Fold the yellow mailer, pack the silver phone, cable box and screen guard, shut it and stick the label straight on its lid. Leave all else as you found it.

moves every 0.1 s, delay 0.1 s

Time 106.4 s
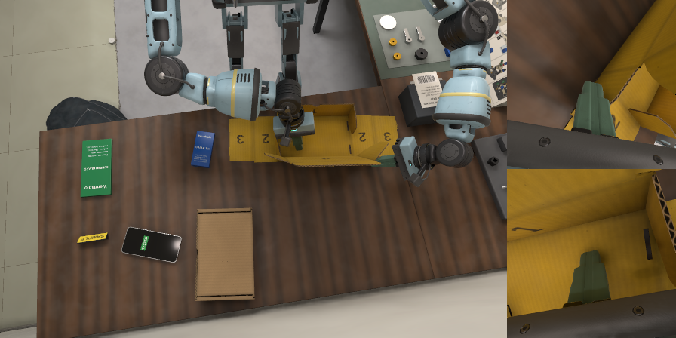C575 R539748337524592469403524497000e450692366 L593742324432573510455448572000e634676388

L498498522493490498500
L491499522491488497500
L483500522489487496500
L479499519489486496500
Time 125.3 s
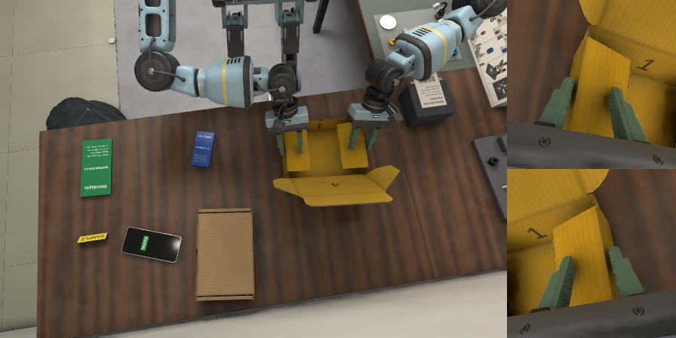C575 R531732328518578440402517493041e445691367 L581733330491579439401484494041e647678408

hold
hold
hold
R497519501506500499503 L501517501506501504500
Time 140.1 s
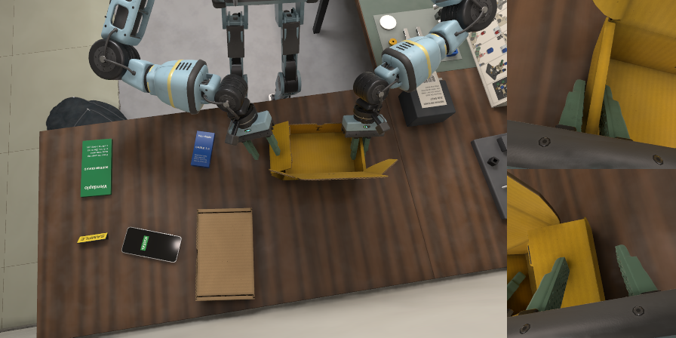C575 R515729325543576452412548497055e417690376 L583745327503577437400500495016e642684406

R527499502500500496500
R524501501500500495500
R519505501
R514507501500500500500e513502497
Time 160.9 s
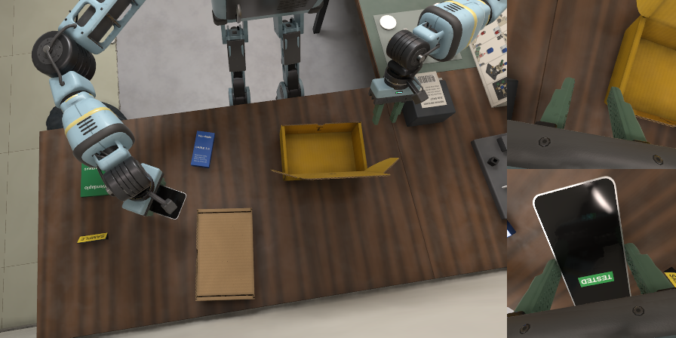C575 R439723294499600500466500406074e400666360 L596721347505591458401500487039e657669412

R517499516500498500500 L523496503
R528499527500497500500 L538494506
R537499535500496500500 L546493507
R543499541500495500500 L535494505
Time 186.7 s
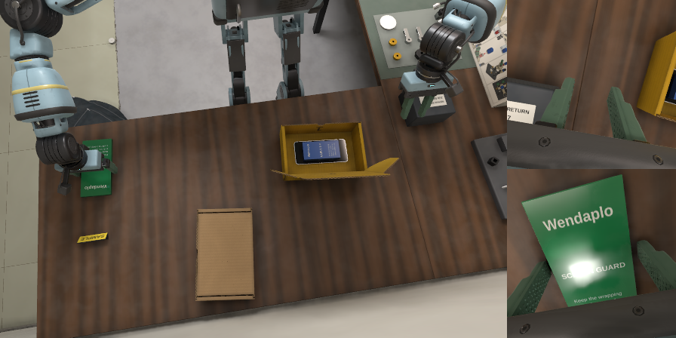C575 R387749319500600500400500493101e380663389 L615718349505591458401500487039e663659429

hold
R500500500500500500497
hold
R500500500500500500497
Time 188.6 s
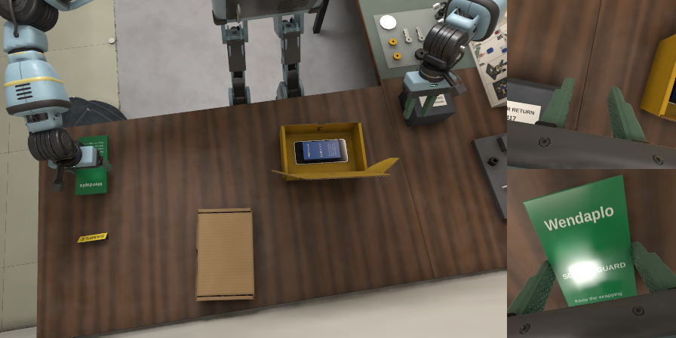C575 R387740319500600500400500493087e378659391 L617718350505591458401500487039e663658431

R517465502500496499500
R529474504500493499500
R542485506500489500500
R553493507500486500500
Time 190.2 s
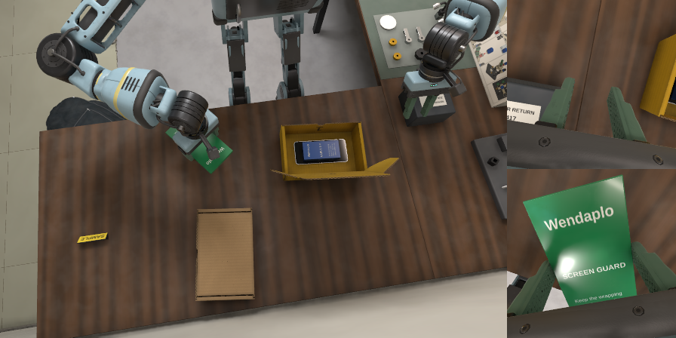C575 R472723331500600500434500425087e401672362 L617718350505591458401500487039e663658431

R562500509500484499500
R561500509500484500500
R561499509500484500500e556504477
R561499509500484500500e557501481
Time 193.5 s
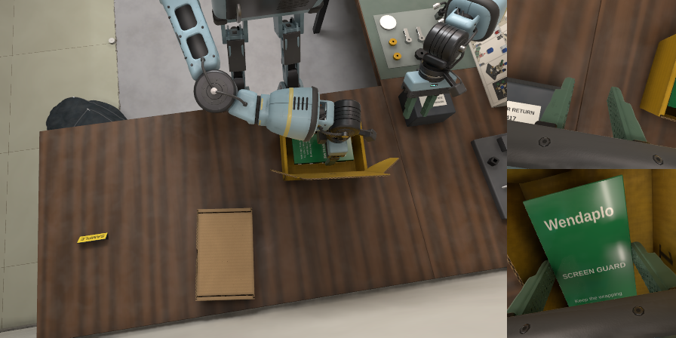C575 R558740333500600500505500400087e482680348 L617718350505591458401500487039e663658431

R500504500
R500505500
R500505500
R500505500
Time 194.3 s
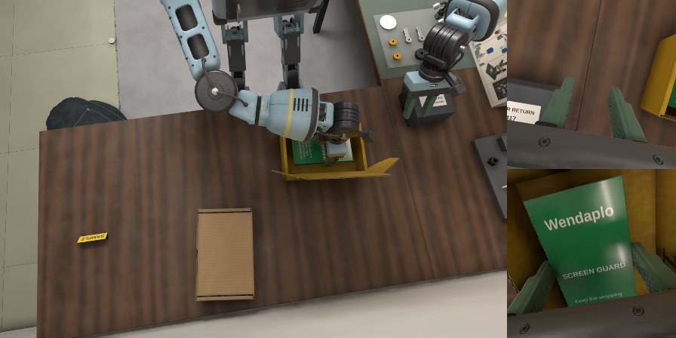C575 R558742333500600500506500400087e483682348 L617718350505591458401500487039e663658431

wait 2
R500500500500501500513 L497497494499506502503
L494493488498513505500
R500497500500500500500 L493491484497517507500
R500491501 L492490482497518507500
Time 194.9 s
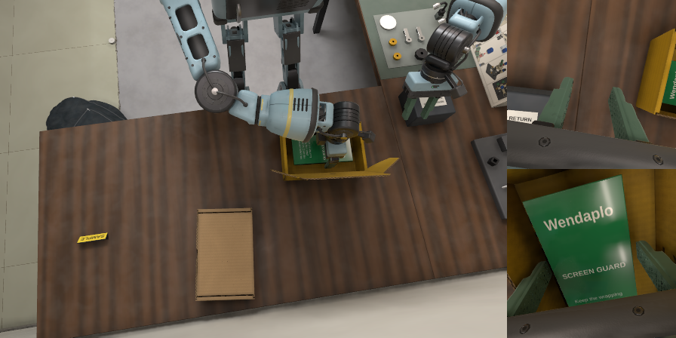C575 R558742333500600500505500400100e483682348 L615716347498590457400496496042e663657431

R500476501 L491490482497518507500
R500464504 L491490482497519507500
R500462515 L491490482496519507500
R497468528501500500497 L491490482496519507500
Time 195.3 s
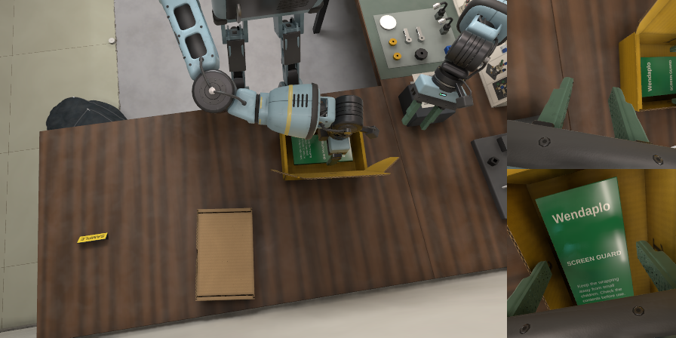C575 R558733334501600500505500400100e482678347 L612712340476587457404486524042e663657429

R487472532502500497500 L491490482497519507500
R474475528503501493497e462503491 L491490482497519507500
R459478520505502488500e441507491 L490490482497520507500
R448479512506503485497 L490490482497520507500
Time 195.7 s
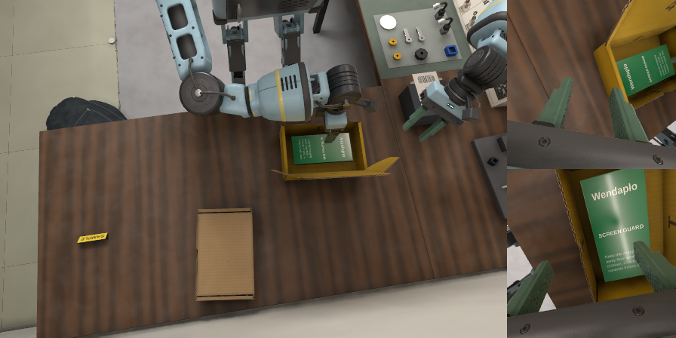C575 R552720346506600501504501400094e473677344 L608708332455581463417477551042e661660423

R444480507507503483500 L490491482497519507500
R446481502507503483497 L491490482497519508500
R451484493506503483500 L491490482497519507500
R456488481506503483497 L491490481496519507500e484506466
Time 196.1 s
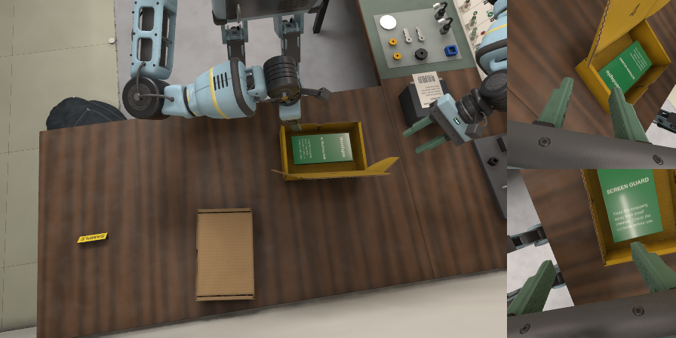C575 R529711350530595509501509400088e440682345 L604704324437574476438471573042e657665411

R463493467506502482500 L490491482496519507500
R469496456506502482497 L490491482497519507500
R474500448506503483500 L491492482498519507500
R477501443506503483497 L491492482497517506500
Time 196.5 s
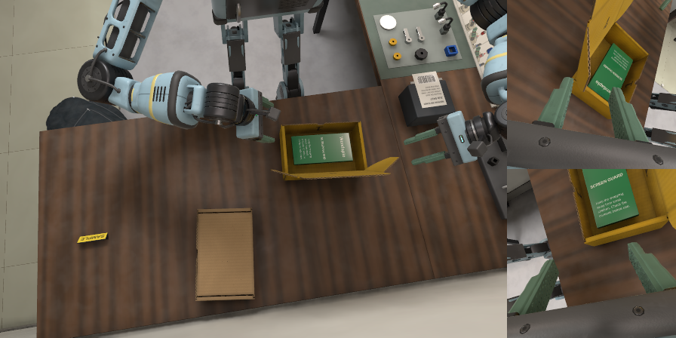C575 R513707338554583516502517402082e415683356 L599699316424565493466469589042e649668396

R478501442506503483500 L490493484497515505500
R479501445505503484497 L488493485498512504500
R488504454504503487500 L484494486499509503500
R499507464503502490497 L482496488499505502500
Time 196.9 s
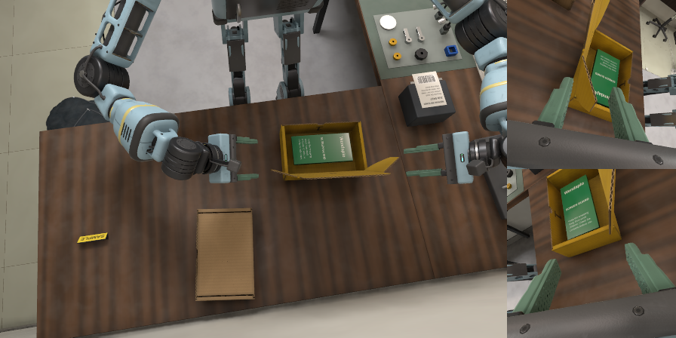C575 R504707313574565520503526404076e413686359 L595696309419558509490471595042e637667380

R512509478502501494500 L484498490
R518509490500501498497 L488499493500500500500
R514506497 L493499496
R505502499500500501497 L497499499
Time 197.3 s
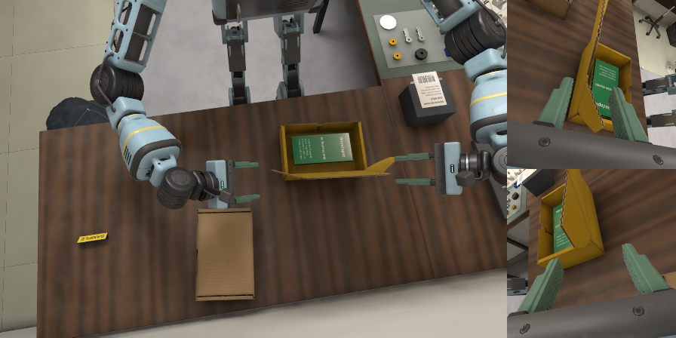C575 R507710302580556521505529404070e421689356 L588695304418556513495471596042e630666374

L499500500
R500500501500500500497
hold
R500500500500500500497
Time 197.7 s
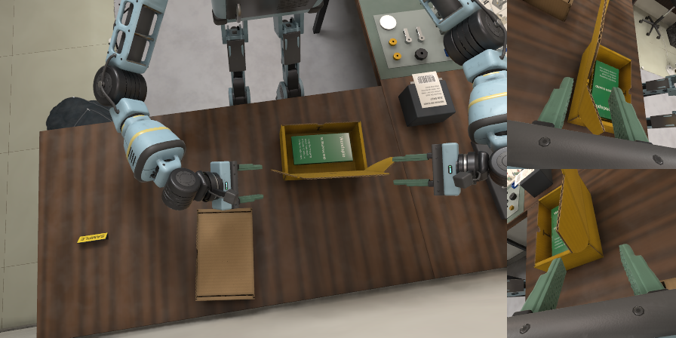C575 R508711302580556521504529404064e423689355 L587695304418556513495471596042e629666374

hold
R500500500500500500497
hold
R500500500500500500497
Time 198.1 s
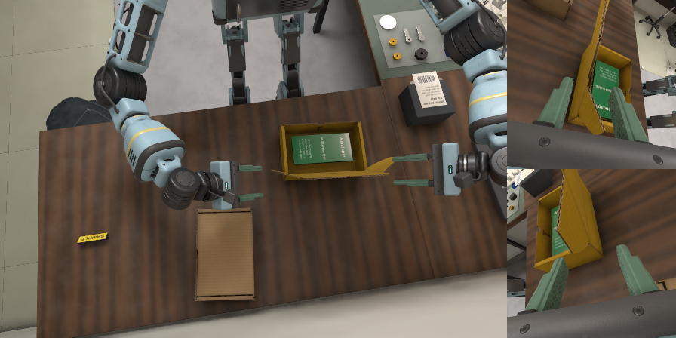C575 R508711302580556521504529404058e423689355 L587695304418556513495471596042e629666374

hold
R500500500500500500497
hold
R500500500500500500497
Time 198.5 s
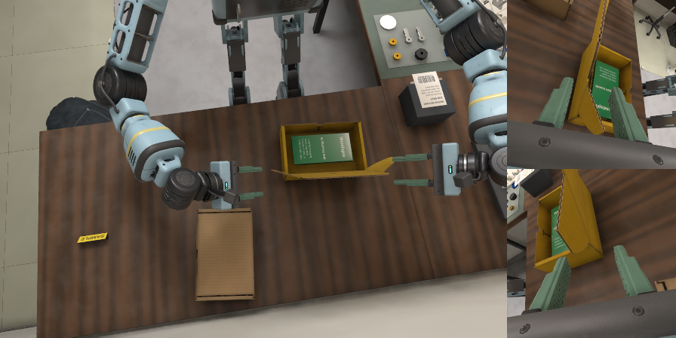C575 R508711302580556521504529404052e423689355 L587695304418556513495471596042e629666374

hold
R500500500500500500497
hold
R500500500500500500497
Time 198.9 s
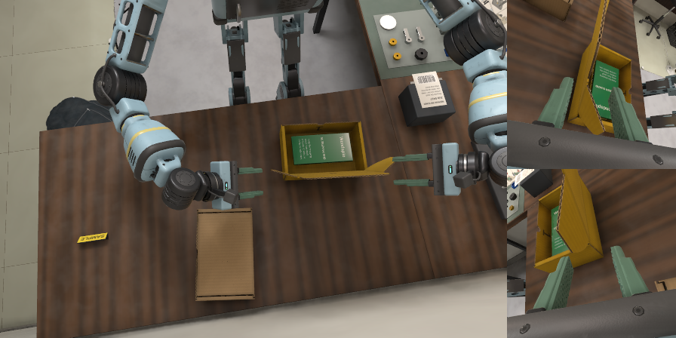C575 R508711302580556521504529404046e422689356 L587695304418556513495471596042e629666374

hold
R500500500500500500497
hold
R500500500500500500497
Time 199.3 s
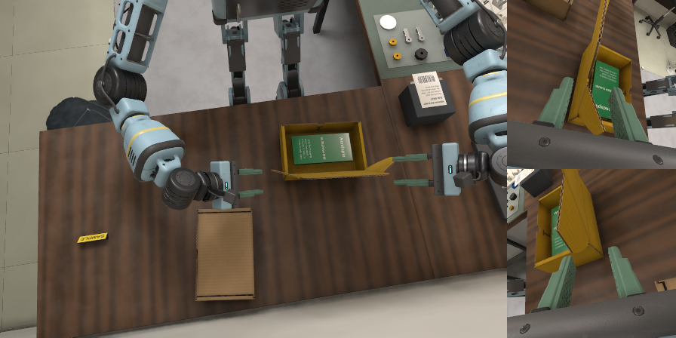C575 R508711302580556521504529404040e422689356 L587695304418556513495471596042e629666374

hold
R500500500500500500497
hold
R500500500500500500497
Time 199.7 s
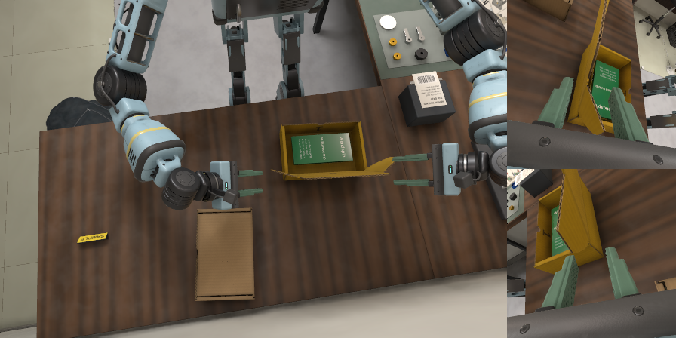C575 R508711302580556521504529404034e422689356 L587695304418556513495471596042e629666374

hold
R500500500500500500497
hold
R500500500500500500497
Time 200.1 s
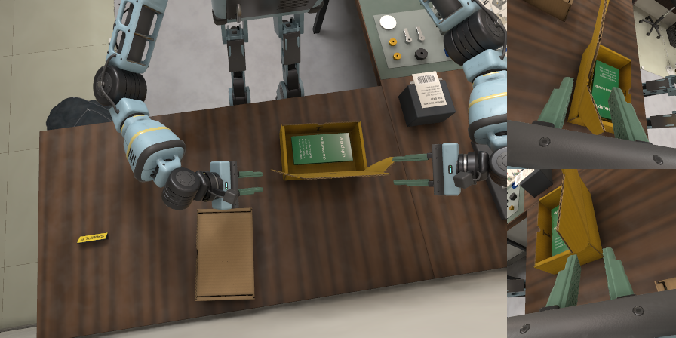C575 R508711302580556521504529404028e422689356 L587695304418556513495471596042e629666374

hold
R500500500500500500497
hold
R501500500500500500496
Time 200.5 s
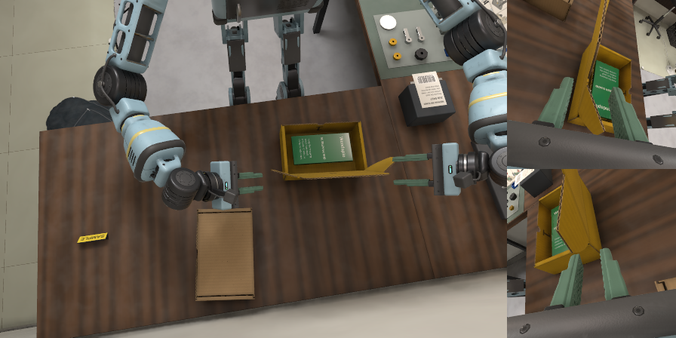C575 R508711302580556521504529404022e422689356 L587695304418556513495471596042e629666374

R502501500 L494504501
R504501499 L486510502
R506501498 L480515502e500508502
R507501498 L477517503500500500492
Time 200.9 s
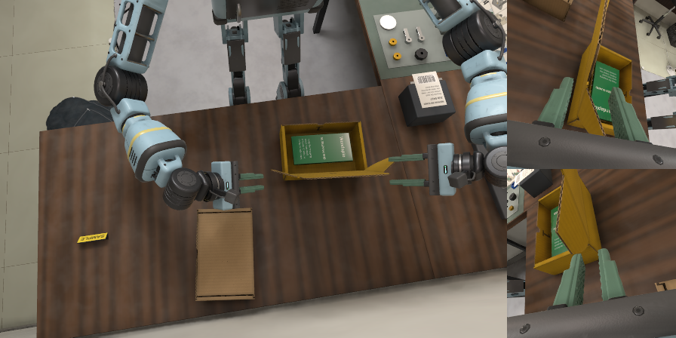C575 R509711302580556521504529404018e423689355 L585697305418556513495471596042e629668374

R506502498 L480514503
R506502497500499500500 L485509502500499500480
R507502498e505496495 L492505501
R507501498500500500503e504497496 L498502500500500500480
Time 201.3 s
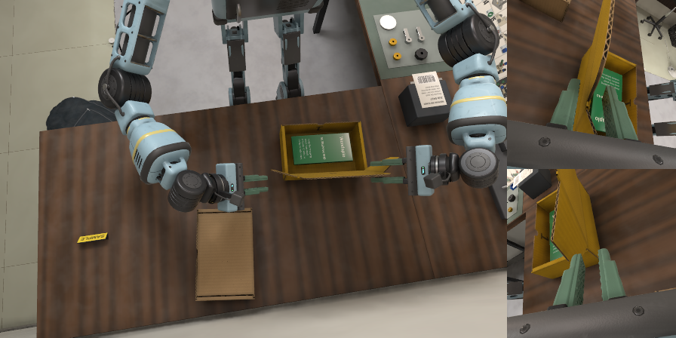C575 R512712301580556521505529404018e426689354 L576702306418557512494471596020e629672375

R506500498
R506501501500500500513
R506499506 L500500500
R507497512500500500515
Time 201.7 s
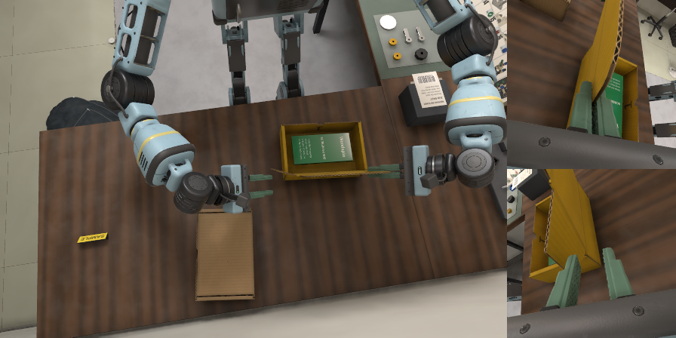C575 R514712301580556521505529404033e428689353 L575703306418557512494471596003e629672375

R510496513
R514496512
R520497509
R526498507500500500496
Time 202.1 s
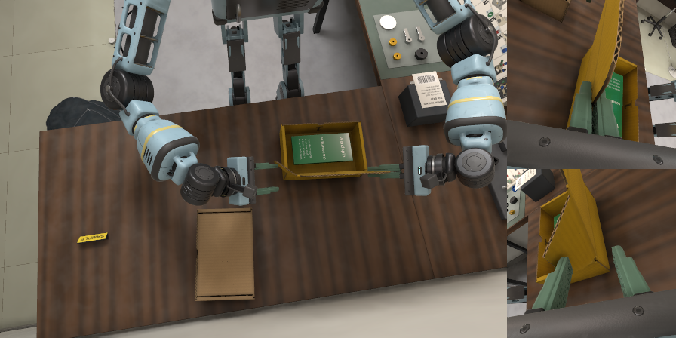C575 R519711306580556521505529404048e427690354 L575703306418557512495471596003e629672375

R528499505
R527499503500500500490
R524500502
R522500501500500500485
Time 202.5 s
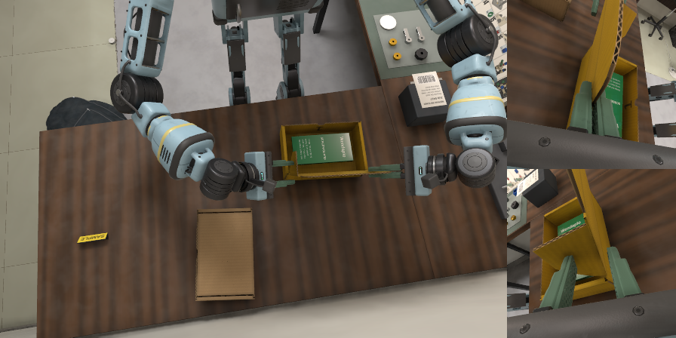C575 R529710308580556522505529404034e433691352 L576703306418556512494471596002e629672375

R516501499
R510501497500501500490
R506502495500501500481
R505502496
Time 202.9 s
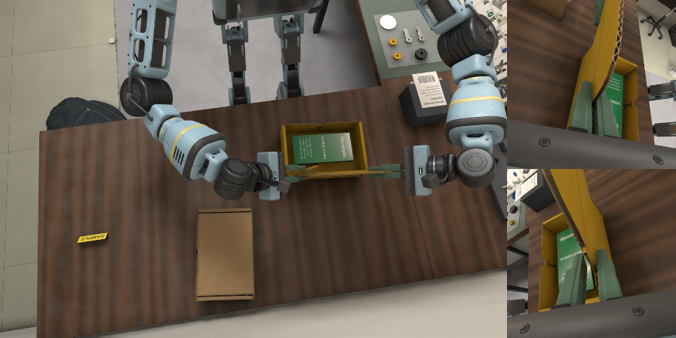C575 R536710308580557521505529404011e439691350 L576703306418557513495471596002e629672375

R504501497
hold
hold
R503501498 L496500500500500501512
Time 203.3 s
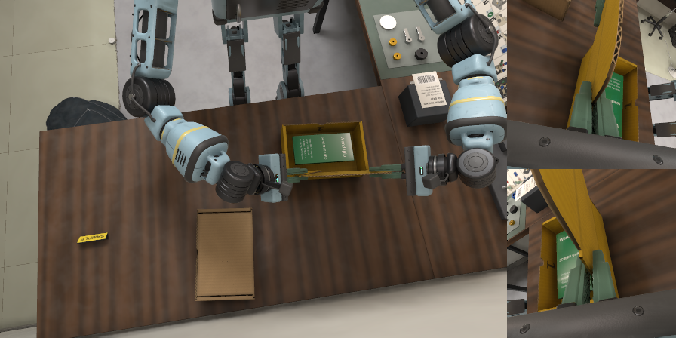C575 R536711307579557523506529405006e440690350 L576703305418557512494471596002e629672375

hold
hold
L501500500
L501500500500500500503
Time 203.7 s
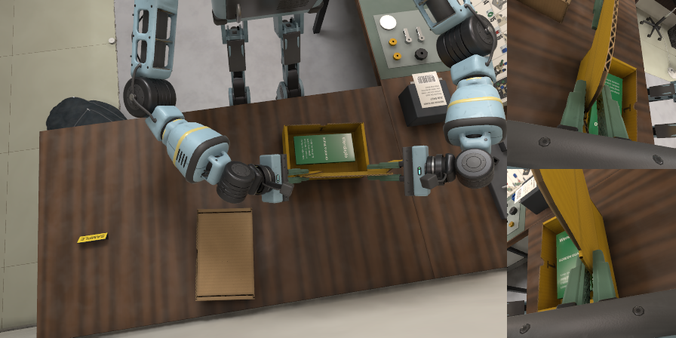C575 R537711306580556522506529405006e441690350 L575703305418556512495471596014e629672375

L506496499
L514490498
L524485496
L530482495
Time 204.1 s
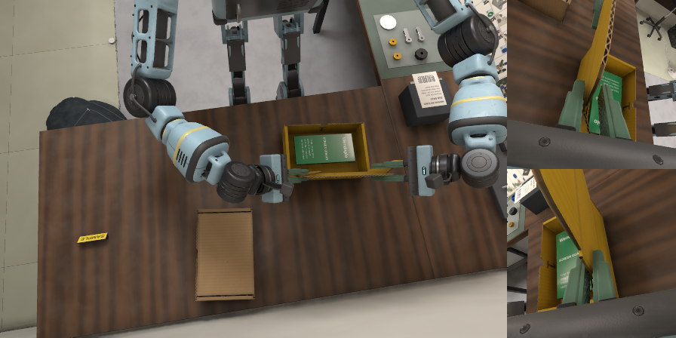C575 R537711306580556522506529405006e441690350 L578701305418556512495471596017e629671375

L533491494
L535506493500500499500
L529521497
L518529503500500500505
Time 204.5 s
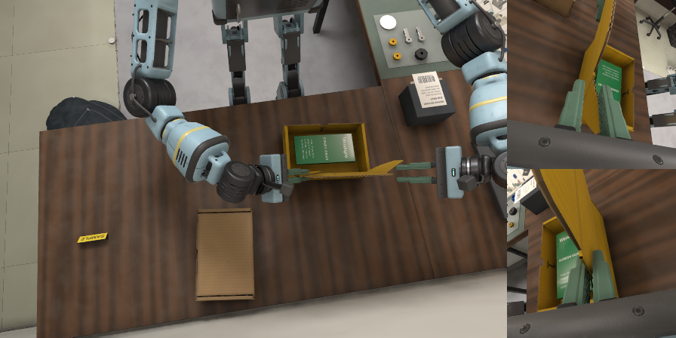C575 R537711306580556522505529405006e441690350 L592698303418556512494471596017e627666372

L509532509
L503529512500500500515e511514513
L497519514e516511516
L491507513500500500514
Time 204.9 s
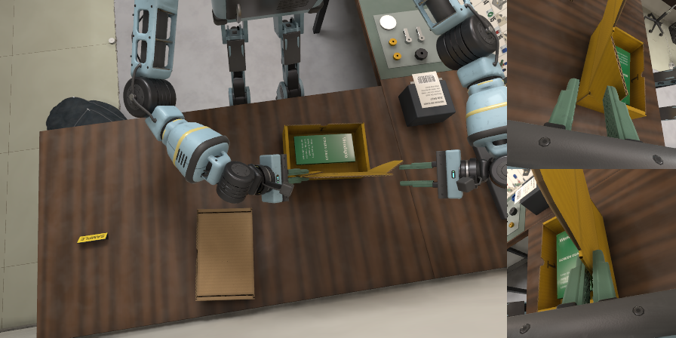C575 R537711306580556522505529405006e441690350 L597710306418556512495471596036e628671374

L484499511
L479498509501500500497
L475498505
L471499501500500500489
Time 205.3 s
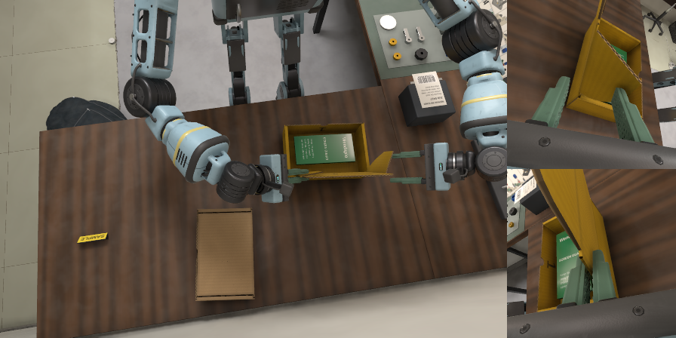C575 R537711306580556522505529405006e441690350 L591712311418556513495471595047e634674380

L472499499
L474499499
R505500504495500500500 L473499504495501501500
R509499510488500499500e490502504 L473498510488502501500
